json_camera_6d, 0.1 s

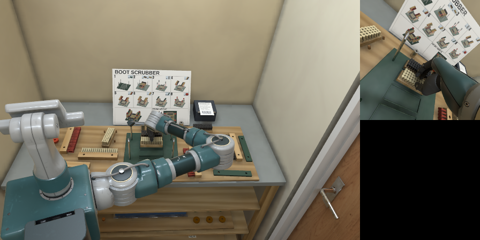R -139 84 1314, -8 76 65, -7 -65 75, 13, tips 14 34 124, 24 61 125, 6 62 125, -10 40 66, -21 39 60. Base. Camera 996, 7 -76 -64
{"arm": {"position": [-0.139, 0.084, 1.314], "rotation": [-0.995, -0.013, -0.101, -0.068, -0.654, 0.753], "gripper": 0.013, "thumb": [0.014, 0.034, 0.124], "index": [0.024, 0.061, 0.125], "middle": [0.006, 0.062, 0.125], "ring": [-0.010, 0.040, 0.066], "little": [-0.021, 0.039, 0.060]}, "base": [0.000, 0.000, 0.000]}

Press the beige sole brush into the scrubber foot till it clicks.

{"arm": {"position": [-0.138, 0.101, 1.325], "rotation": [-0.995, -0.011, -0.097, -0.067, -0.645, 0.761], "gripper": 0.014, "thumb": [0.016, 0.032, 0.124], "index": [0.024, 0.062, 0.126], "middle": [0.006, 0.061, 0.125], "ring": [-0.010, 0.040, 0.066], "little": [-0.021, 0.039, 0.059]}, "base": [0.000, 0.000, 0.000]}
